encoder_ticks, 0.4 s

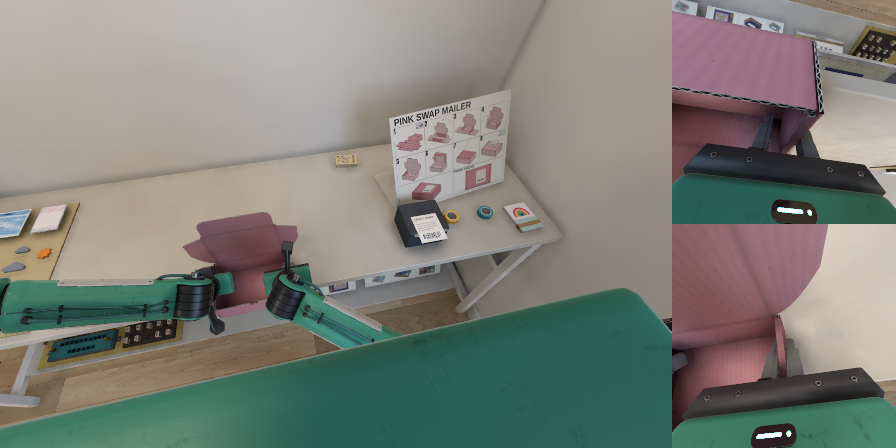R joints 7 3 -52 98 -28 -73 55, 500 40 827, 70 0 -71, 1 -100 1, 8. L joints 68 46 -121 113 10 -61 -74, 506 226 823, 58 1 -82, 0 100 1, 30. Torso joints 767. Base. Head -12 55. Camera 123 -14 1547, 56 -12 -82, -21 -98 0
2128,2081,1452,3166,1725,1214,2671,8,2818,2567,673,3335,2162,1358,1209,30,767,0,0,2048,1912,2673

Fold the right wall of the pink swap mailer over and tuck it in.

2127,2081,1453,3145,1722,1231,2681,8,2849,2605,681,3417,2179,1314,1196,30,766,0,0,2048,1912,2673
